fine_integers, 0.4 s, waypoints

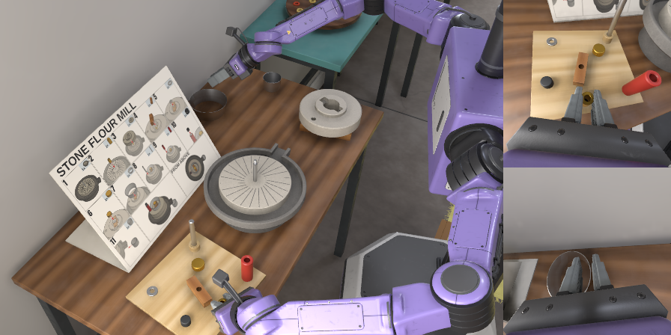R 742 -222 73, 76 12 -64, -5 -97 -24, 22. L 537 488 39, 51 -47 -73, -67 -74 1, 20. Camera 358 1040 1065, 14 -67 -72, -98 -21 0
74187,-22212,7294,-26685,2163,-12136,2175,53673,48798,3858,25089,-9671,9980,2016

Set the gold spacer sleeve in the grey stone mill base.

74200,-22209,7276,-26687,2164,-12133,2175,53717,48632,6439,25089,-9666,9971,50
